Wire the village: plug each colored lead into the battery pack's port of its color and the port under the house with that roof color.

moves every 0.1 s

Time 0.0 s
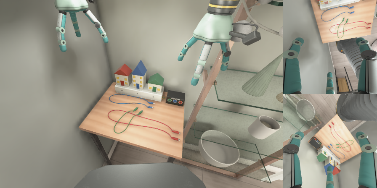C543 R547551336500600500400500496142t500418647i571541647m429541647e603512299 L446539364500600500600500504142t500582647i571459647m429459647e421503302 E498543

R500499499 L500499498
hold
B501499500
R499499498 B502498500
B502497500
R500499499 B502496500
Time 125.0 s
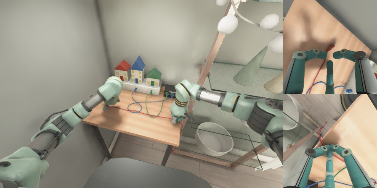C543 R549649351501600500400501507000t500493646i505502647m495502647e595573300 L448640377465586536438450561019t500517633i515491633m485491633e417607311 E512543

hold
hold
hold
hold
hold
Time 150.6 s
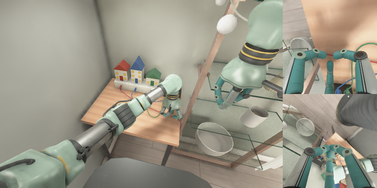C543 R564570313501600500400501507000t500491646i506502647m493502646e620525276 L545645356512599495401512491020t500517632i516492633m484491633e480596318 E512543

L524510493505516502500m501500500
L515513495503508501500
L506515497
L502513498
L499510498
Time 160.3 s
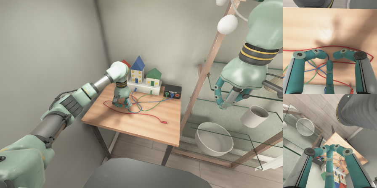C543 R564570313501600500400501507000t500491646i507503647m493503646e621525276 L476638369502599488405499469019t500518633i516491632m485491633e426591324 E512543

L558495477498480487500e517512498
L558496477498480486500e518516496
L558496476498480485500e518520494
L557497476497480485500e518521493
L557498476496481484500e519523491
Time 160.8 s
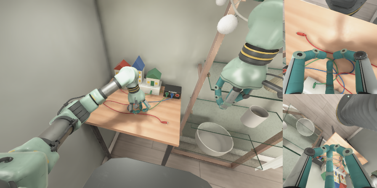C543 R564570313501600500400501507000t500491646i507502647m494503647e621525276 L502637359526596489420515442019t500518633i516491632m485491633e432597323 E512543

L557500477495481484500e521525488
L555502478495481483500e521527485
L547505480495483485500e519528483
L535508485495486487500
L520506491497491492500
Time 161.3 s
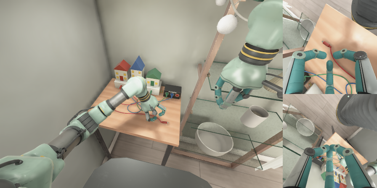C543 R564570313501600500400501507000t500491646i507502647m494503647e621525276 L523639351549587492442525422019t500518633i516491632m485491633e440608317 E512543

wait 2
L499499499
hold
L500499499
L505503497
L511508496500499500500
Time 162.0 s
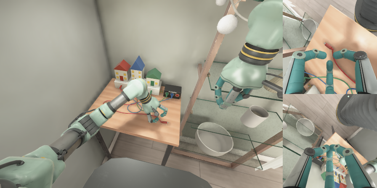C543 R564570313501600500400501507000t500491646i507502647m494503647e621525276 L525640350551586492444526421019t500518633i516491632m485491633e441611315 E512543

L516515495500498500500
L517519495500497500500
L513520496500497500500
L508518497
Rm505497497 L502514498
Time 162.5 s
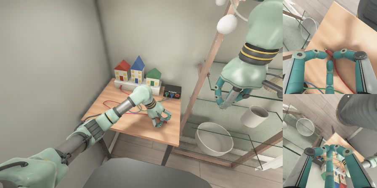C543 R564570313501600500400501507000t500491646i507502647m494503647e621525276 L531648349551586494447525419019t500518633i516491632m485491633e446615312 E512543

L500511499500499499500
L499508499
L499507499
hold
hold
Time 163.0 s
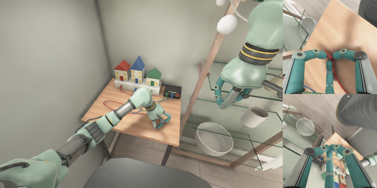C543 R564570313501600500400501507000t500491646i507502647m494502647e621525276 L532651349552585494448526419019t500517632i516491632m486491632e447616311 E512543

Lt500496501i496503500m504503500
hold
Li496503500
Lt500496500i500499500m504503500
Lt500495500i500499500m499500500
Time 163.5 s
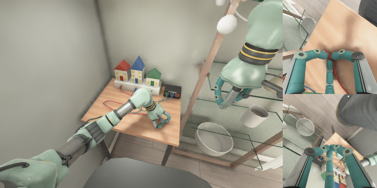C543 R564570313501600500400501507000t500491646i507502647m494502647e621525276 L532651349552585494448526419012t500513633i514493632m489493633e447616311 E512543

Lt500500499i499500500m501501500
Lt500499498i495503498m503503497
Lt500499498i494504497m505505496
L499501499
L499499499i497502499m504504497
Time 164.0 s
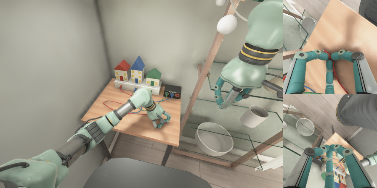C543 R564570313501600500400501507000t500491646i507502647m494502647e621525276 L532651349552585494448526419009t500512632i511494630m490493632e447616311 E512543

L499496498i499500501
L499492498
L499487499t500497498i498501500
L499481499m503503498e502494506
L499478499
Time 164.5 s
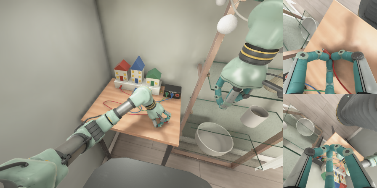C543 R564570313501600500400501507000t500491646i507502647m494502647e621525276 L532648349551586494448526419006t500512632i509495630m491494632e446615311 E512543

L499477499t500497499
L499480500m504503498
Lt500498499i501499501m502502498
Lt500498499
hold
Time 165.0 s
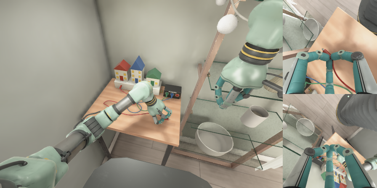C543 R564570313501600500400501507000t500491646i507502647m494502647e621525276 L532642349551586494448526419005t500511632i509495630m491494632e446612314 E512543

Rm505498497 Li500500501
hold
hold
Lt500497499i499501500m503503498
Lt500497498i499501499
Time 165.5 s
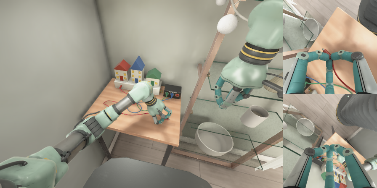C543 R564570313501600500400501507000t500491646i507502647m494503647e621525276 L532642349551586494448526419006t500511632i509495631m491494632e446612314 E512543

Li498501499m504504497
Lt500496498
hold
hold
L500493500499494501500t500494496i497502498m507506495
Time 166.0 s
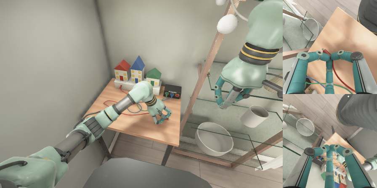C543 R564570313501600500400501507000t500491646i507502647m494503647e621525276 L532642349551586494448526419004t500511633i508495630m491493633e446612314 E512543

L503488502498486501500t500493496i495503497m508506494
L507485505497476501500
L511486508496469500500m508507494e511500500
L515490514495464499500e518501498
L519493520495462498500e525501497
